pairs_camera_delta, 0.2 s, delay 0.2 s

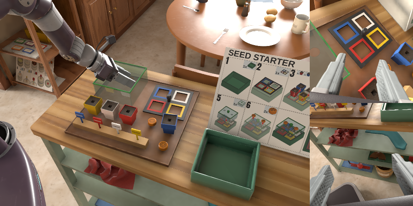R 2 367 460, 1 -25 97, 100 0 -1, 94. L -95 -86 954, 72 37 59, 34 56 -76, 50. Base. Camera 1609, -4 -71 -71

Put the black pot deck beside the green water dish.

R: position x=+0 y=+0 z=+0 rotation rx=+0.0 ry=+0.0 rz=-0.1 | L: position x=+63 y=+11 z=+31 rotation rx=+4.7 ry=+7.7 rz=+13.6 | base forward=+0 left=+0 turn_left=+0.0
